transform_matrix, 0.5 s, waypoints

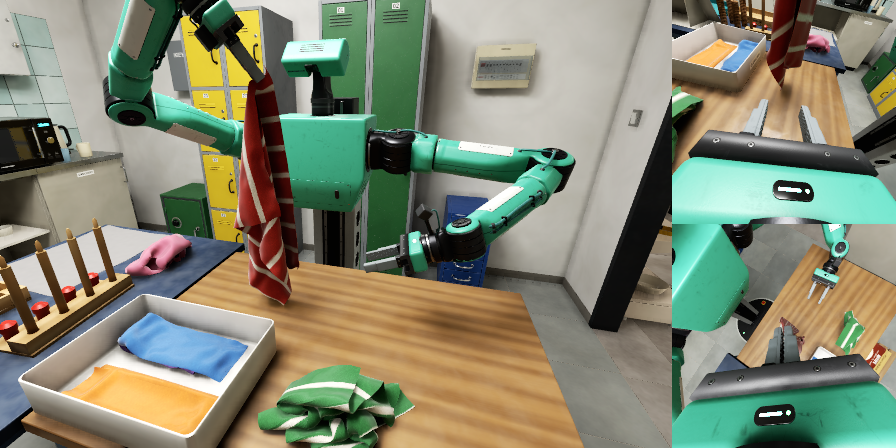R 465 1 553, -39 44 -81, 75 66 0, 3. L 442 239 162, 8 -94 -34, -100 -9 -1, 46. Base. Camera 1081 338 516, -89 -25 -38, -27 96 0
right matrix: -0.536 0.750 -0.388 0.465 0.604 0.661 0.444 0.001 0.590 0.003 -0.807 0.553; gripper: 0.003
left matrix: 0.021 -0.996 0.085 0.442 -0.339 -0.087 -0.937 0.239 0.941 -0.009 -0.339 0.162; gripper: 0.046
base: 0.000 0.000 0.000

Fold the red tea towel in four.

right matrix: -0.728 0.501 -0.468 0.466 0.419 0.865 0.276 0.004 0.543 0.005 -0.840 0.551; gripper: 0.005
left matrix: 0.002 -0.999 0.032 0.444 -0.352 -0.030 -0.936 0.229 0.936 -0.009 -0.352 0.159
